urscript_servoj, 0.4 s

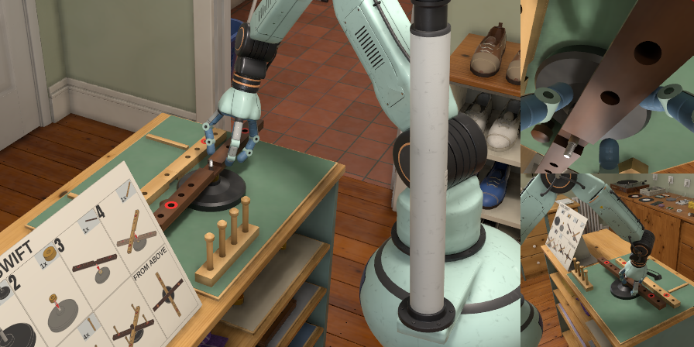R joints 24 33 102 32 49 130, 465 -116 924, 7 36 -93, -100 -3 -8, 57, tips 0 -39 146, 30 19 146, -29 19 146. Torso joints 291. Base. Camera -315 1208 1863, 39 -74 -54, -88 -48 2
servoj([0.4202, 0.5780, 1.7791, 0.5654, 0.8532, 2.2630])
rq_move(153)
set_thumb([0.000, -0.039, 0.146])
set_index([0.030, 0.019, 0.146])
set_middle([-0.029, 0.019, 0.146])
set_torso([0.291])
set_base([0.000, 0.000, 0.0000])

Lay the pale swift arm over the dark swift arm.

servoj([0.4211, 0.5254, 1.7757, 0.5379, 0.8986, 2.2836])
rq_move(148)
set_thumb([0.000, -0.037, 0.146])
set_index([0.032, 0.019, 0.147])
set_middle([-0.032, 0.019, 0.146])
